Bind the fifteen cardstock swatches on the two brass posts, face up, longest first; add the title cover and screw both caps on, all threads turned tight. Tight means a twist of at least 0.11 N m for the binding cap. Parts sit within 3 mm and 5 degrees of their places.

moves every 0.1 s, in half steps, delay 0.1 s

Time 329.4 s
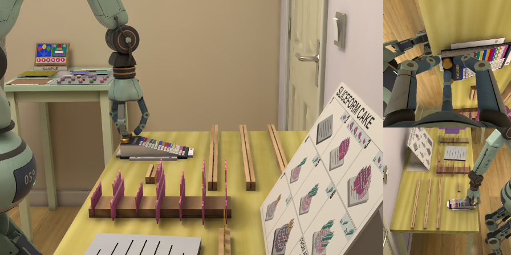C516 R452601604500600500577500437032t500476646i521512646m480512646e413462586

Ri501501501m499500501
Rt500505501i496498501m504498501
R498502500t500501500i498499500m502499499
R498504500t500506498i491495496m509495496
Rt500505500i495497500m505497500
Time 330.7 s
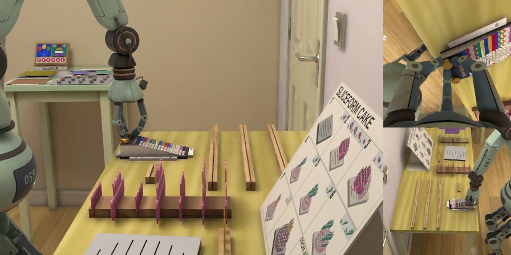C516 R452602604500600500551500414017t500483646i516508646m486508645e414463586

R500502500500544500500
R500500500500546500500
R500500500500546500500
R500500500500546500500
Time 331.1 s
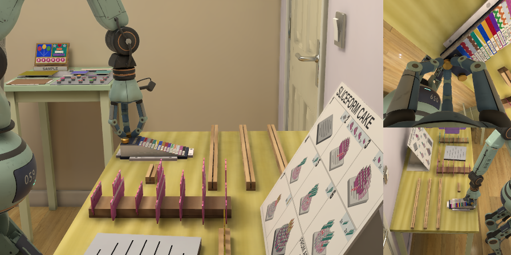C516 R452602604500600500520500402017t500484646i515507646m487508645e414463586

R500500500500546500500
R500500500500546500500i485496493m509491494
R500500500500542500500
R500500500500526500500t500510496i484499493m509489494
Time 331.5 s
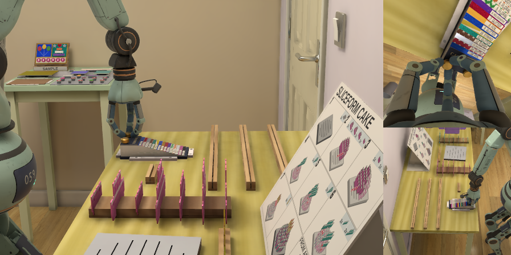C516 R452602604500600500485500401016t500484646i516505646m488509645e414463586

Rt500511495i482498492m511487492
Rt500512494i480498491m513486491
Rt500513494i479497490m513485490
R498500500500504500500i479498490
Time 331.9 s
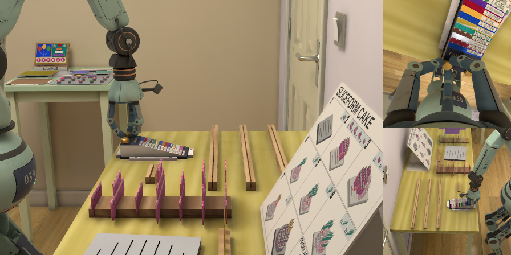C516 R452602604500600500478500402015t500484646i516505645m488509645e414463586

R498500500500516500500m513485490
R498498500500530500500
R498498500500538500500i478499490m513484490
R498500500500536500500
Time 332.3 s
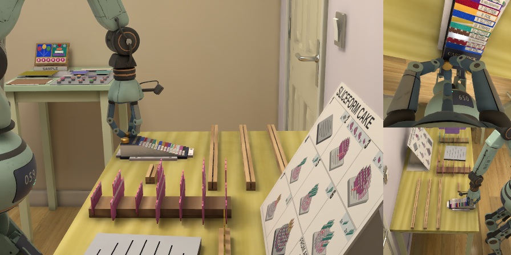C516 R452602604500600500464500407015t500485646i516505645m488509645e414463586

R498500500500522500500
Ri478501490m512483490
hold
hold
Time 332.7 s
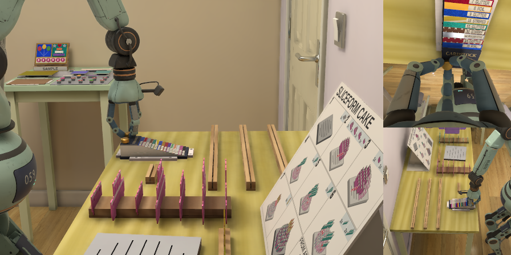C516 R452602604500600500452500412015t500485646i515505645m487509645e414463586

Rt500506497i490498496m507492496
R498498500t500501500i500499500m501500500
Rt500498500i502501500m498501500
Rt500496500i503503500m496502500
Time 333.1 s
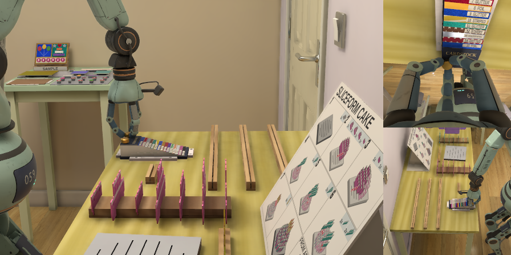C516 R452602604500600500452500412018t500483647i517504646m487510646e414463586

Rt500489500i507508500m490504500
Rt500479500i517515500m482509501
Rt500483500i514511501m484507501
Rt500491500i508507501
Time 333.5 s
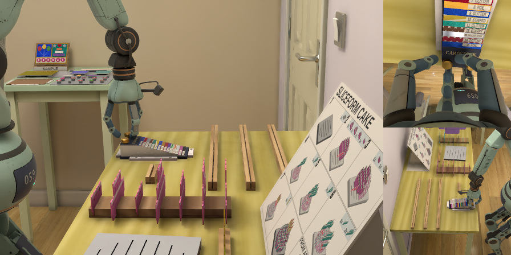C516 R452602604500600500452500412047t500467647i528515646m475516646e414463586

hold
hold
R500498500
R500496500
R500486500
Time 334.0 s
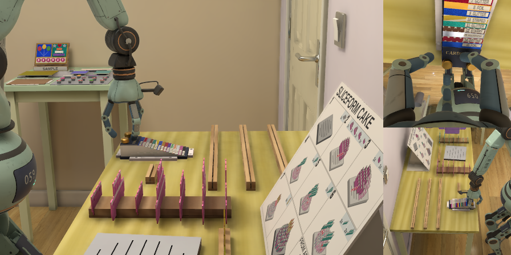C516 R452602604500600500452500412059t500462647i532519647m468519647e414463586

R500472500
R502454498
R506440498
R510428500
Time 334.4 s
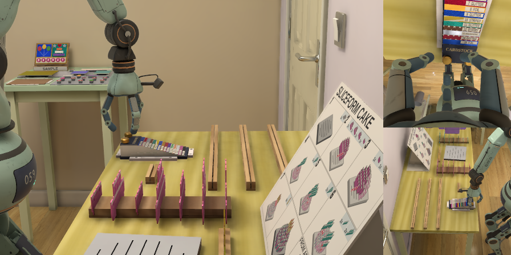C516 R452596604500600500452500412059t500462647i532519647m468519647e409460584

R514420500
R518416499
R518414499
R512432500
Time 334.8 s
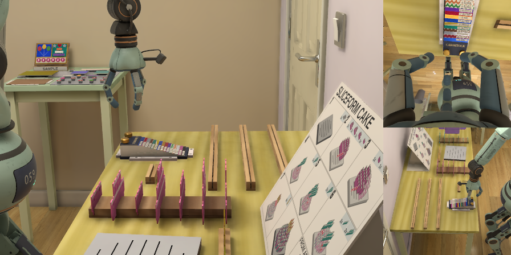C516 R455579604500600500452500412059t500462647i532519647m468519647e397455580

R506468500
hold
hold
hold
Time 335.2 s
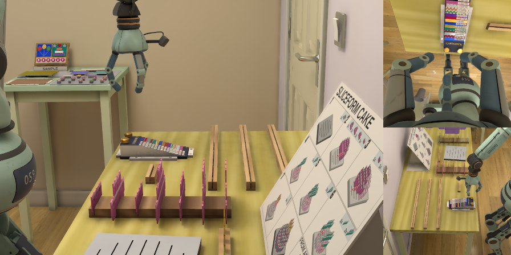C516 R457570604500600500452500412059t500462647i532519647m468519647e392454578

hold
hold
hold
hold
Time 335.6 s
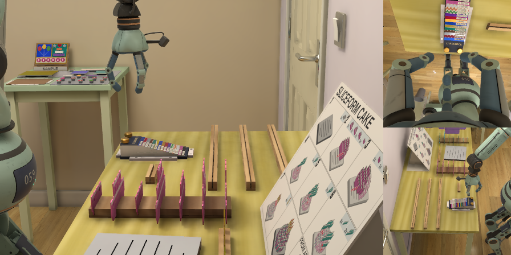C516 R457570604500600500452500412059t500462647i532519647m468519647e392454578

hold
hold
hold
hold
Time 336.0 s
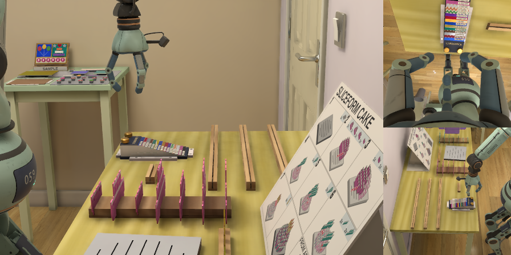C516 R457570604500600500452500412059t500462647i532519647m468519647e392454578

done
